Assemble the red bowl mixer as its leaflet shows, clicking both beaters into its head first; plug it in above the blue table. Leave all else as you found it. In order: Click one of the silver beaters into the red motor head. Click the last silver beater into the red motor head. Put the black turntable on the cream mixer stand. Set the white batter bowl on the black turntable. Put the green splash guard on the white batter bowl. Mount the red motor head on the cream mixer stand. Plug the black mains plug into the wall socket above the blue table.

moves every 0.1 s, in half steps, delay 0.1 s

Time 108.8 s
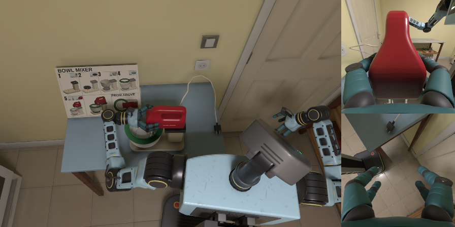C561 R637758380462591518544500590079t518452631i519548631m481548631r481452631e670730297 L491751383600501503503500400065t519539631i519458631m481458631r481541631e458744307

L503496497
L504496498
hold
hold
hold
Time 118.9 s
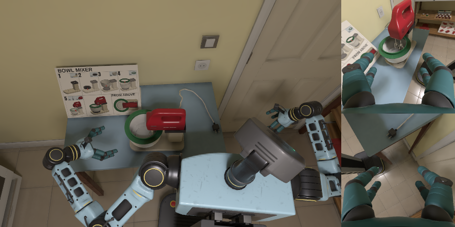C561 R626758387460590517539500592079t518452631i519548631m481548631r481452631e661730307 L436741346567551554555514418100t519558631i519442631m481442631r481558631e449728264

B521556551
B522558553
B521558553
B520555550
B518548545
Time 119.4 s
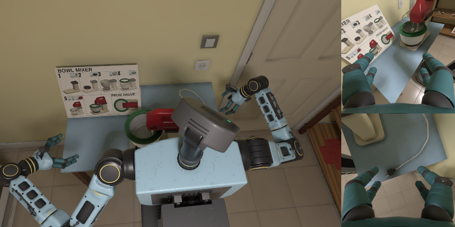C561 R573758412459591508521501598079t518452631i519548631m481548631r481452631e625730340 L395742337556551565570513430100t519558631i519442631m481442631r481558631e425728257

B515540537
B511529527
B507517516
hold
hold
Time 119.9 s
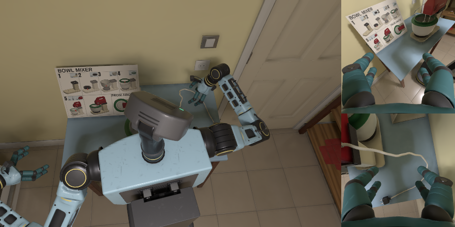C561 R537757422458591503509500600079t518452631i519548631m481548631r481452631e598730356 L369742325548550572578513439100t519558631i519442631m481442631r481558631e411728250

hold
hold
hold
hold
hold
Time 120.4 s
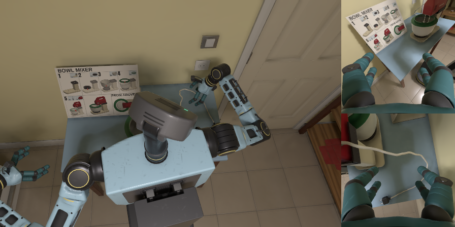C561 R538758422458591503509500600079t518452631i519548631m481548631r481452631e598730357 L371741325548551572578513439100t519558631i519442631m481442631r481558631e410728250

hold
hold
hold
hold
hold
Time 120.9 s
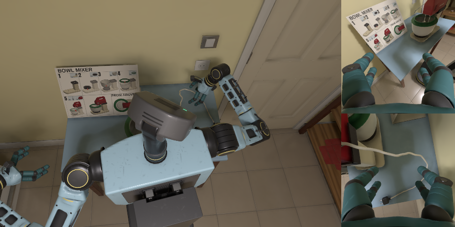C561 R538758422458591503509500600079t518452631i519548631m481548631r481452631e598730357 L371741325548551572578513439100t519558631i519442631m481442631r481558631e410728250

R509504495497508497500
R519510490495518493500r500501500
R531518484492528488500t500505500i500493500m500493500r500507500
R537524481487536484500t500502500i500498500m500498500r500502500
R541526479486540483500t500506500i500491500m500491500r500509500
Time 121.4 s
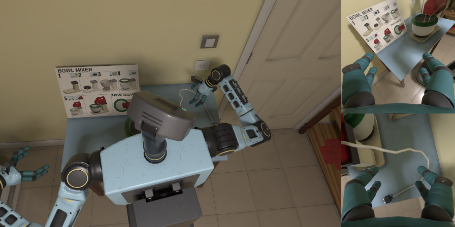C561 R540759421461592504516502599078t518453631i519547631m481547631r481453631e599729355 L370742325548551572578513439100t519558631i519442631m481442631r481558631e410728250

R543528479484544482500t500501500i500499500m500500499r500501500
R545528477484544482500t500505500i500493500m500494500r500507500
R546528479485544480500t501500500i500501500m500501500r500499500
R546528479485544480500
R546528479485544480500t500501500i500499500m500499500r500501500
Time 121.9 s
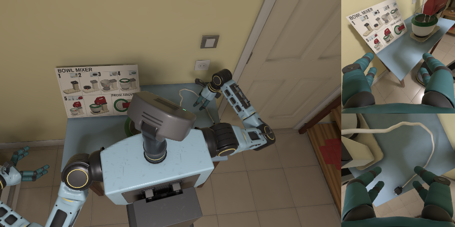C561 R549765417473596504545509589065t518459631i519540631m481541631r481460631e602728350 L370742325548551572578513439100t519558631i519442631m481442631r481558631e410728250

R546528479485544480500t500505500i500493500m500493500r500507500
R545528477485544480500t500501500i500499500m500499500r500501500
R545528477485544480500t500506499i500491499m500490499r500510499
R546528479485544480500t500501500i500499500m500499500r500501500
R546528479484544482500t500505499i500493499m500493499r500507499
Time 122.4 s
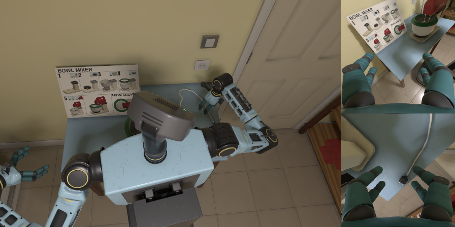C561 R558771412487599500571509570061t519461631i519538631m481538631r481463631e604728347 L370741325548551572578513439100t519558631i519442631m481442631r481558631e410728250

R546530479484546482500t500500501i500502500m500502500r500497500
R545530480484546482500e511486496
R545530480485544480500t500501500i500499500m500499500r500500501e514480499
R545538480487542481500t500502500i500499500m500499500r500501500e511486499
R542546480488538483500
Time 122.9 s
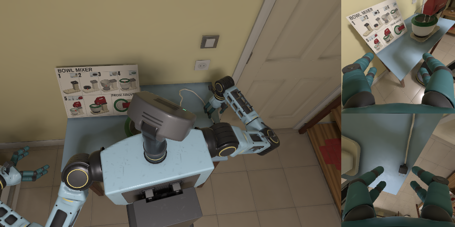C561 R567777408498600491590506543056t519463631i519536631m481536631r481464631e605727346 L370741325548551572578513439100t519558631i519442631m481442631r481558631e410728250

R530554486490530487500
R518556491
R509542495
R503524497
hold
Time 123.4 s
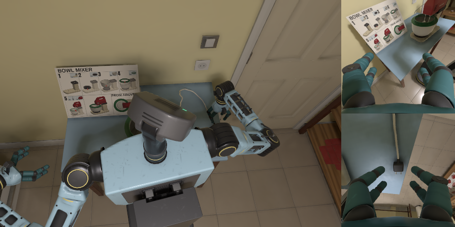C561 R573786405504599485597500526053t519465631i519534631m481534631r481466631e604728345 L370741325548551572578513439100t519558631i519442631m481442631r481558631e410728250

hold
hold
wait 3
R499500502
hold
hold
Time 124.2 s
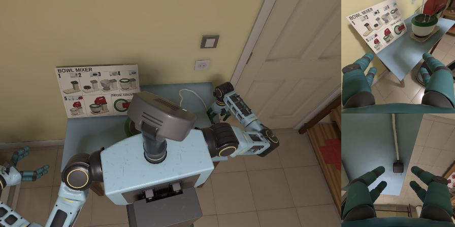C561 R573788405504599485597500526053t519465631i519534631m481534631r481466631e604728345 L370741325548551572578513439100t519558631i519442631m481442631r481558631e410728250

hold
hold
R501524498
R501548498
R501570498
R502578501
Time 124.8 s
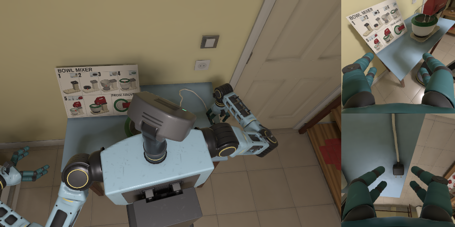C561 R573792405504599485597500525053t519465631i519534631m481534631r481466631e603729345 L370741325548551572578513439100t519558631i519442631m481442631r481558631e410728250

R500574500t500506499i500491499m500491499r500509499
R500562500t500503500i500497500m500497500r500503500
R501540498t500509498i500487498m500487498r500513498
Rt500500501i500501501m500501501r500498501
hold
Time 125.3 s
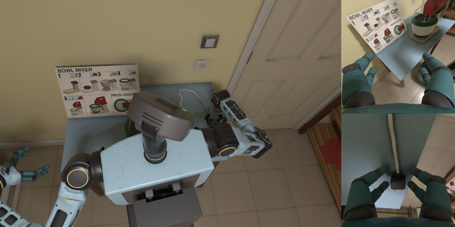C561 R573805405504599484597500525039t519472630i519527630m481527630r481473630e600734345 L370741325548551572578513439100t519558631i519442631m481442631r481558631e410728250

Rt500503501i500497501m500497501r500503501
Ri500495500m500495500r500505500
Rt500506500m500495500r500505500
Rt500506500i500495500m500495500r500505500
Rt500506500i500495500m500499500r500501500
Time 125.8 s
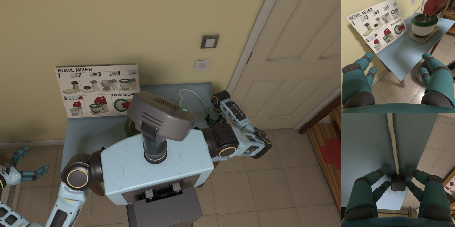C561 R573805405504599485597500526033t519475631i519524631m481525631r481475631e599734345 L370741325548551572578513439100t519558631i519442631m481442631r481558631e410728250

Rt500506500i500495500m500500499
Rt500506500i500495500m500500499
Rt500506500i500495500
Rt500506500i500495500m500500501
Rt500506500i500495500m500500501
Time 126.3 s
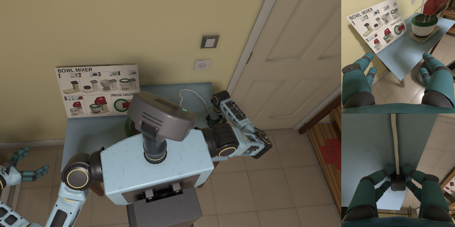C561 R573805405504599485597500526015t519485631i519516631m481526631r481475631e599734345 L370741325548551572578513439100t519558631i519442631m481442631r481558631e410728250

Rt500506500i500495500
Rt500506500i500495500
Rt500506500i500495500
Rt500506500i500495500m500500499
Rt500507499i500494500
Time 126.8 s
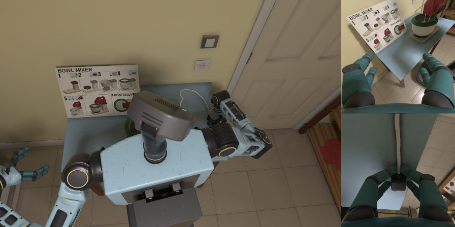C561 R573805405504599485597500526004t519492632i519512632m481526632r481475631e599734345 L370741325548551572578513439100t519558631i519442631m481442631r481558631e410728250

Rt500504499i500493499
Rt500508496i500491496m500492498r500507498
Rt500516492i500479489m500479494r500520493
Rt500521488i500473484m500472490r500527489
Rr500525490
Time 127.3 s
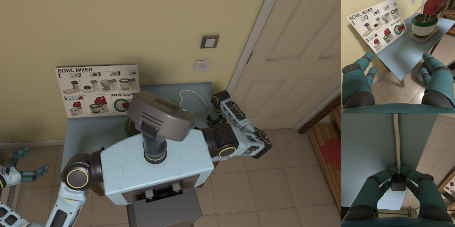C561 R573805405504599485597500526003t519493633i519511632m481525631r481478631e600734345 L370742325548551572578513439100t519558631i519442631m481442631r481558631e410728250

hold
R500496500t500520489
R500472500500498500500
R499446502500494500500t500518491i500476488m500478493r500521493
R495432509500482500500t500515493i500481491m500483495r500516495
R493434515500470500500t500517491i500478488m500479493r500519493
R491446524500458500500t500519490i500474486m500476491r500523491
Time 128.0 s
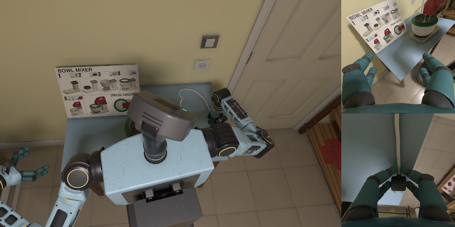C561 R573799406504599485596500529002t519493632i519511632m481525631r481478631e601732345 L371741325548551572578513439100t519558631i519442631m481442631r481558631e410728250

R490458525498454499500t500521488i500471484m500472489r500526489
R490466525498450499500t500516492i500479490m500481494r500518494
R491472526500450500500t500517491i500478489m500479493r500519493
R491472526500450500500t500516492i500479490m500481494r500518494
R490474525499450502500t500518491i500476488m500477492r500521492
